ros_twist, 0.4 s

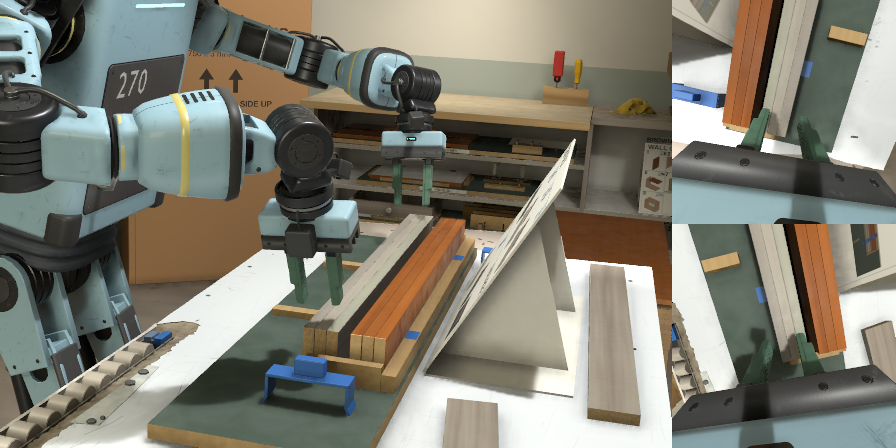R 483 -306 115, 8 28 -96, 100 -1 8, 35. L 483 278 115, 8 -28 -96, -100 -1 -9, 40. Base. Camera 799 -1407 494, -25 94 -25, 96 27 5

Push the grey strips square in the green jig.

right_twist: {linear: {x: -0.089, y: 0.040, z: -0.026}, angular: {x: -0.41, y: -0.51, z: -0.07}}
right_gripper: {position: 0.000}
left_twist: {linear: {x: -0.087, y: -0.041, z: -0.029}, angular: {x: 0.40, y: -0.50, z: 0.08}}
left_gripper: {position: 0.000}
cmd_vel: {linear: {x: 0.000, y: 0.000}, angular: {z: 0.000}}
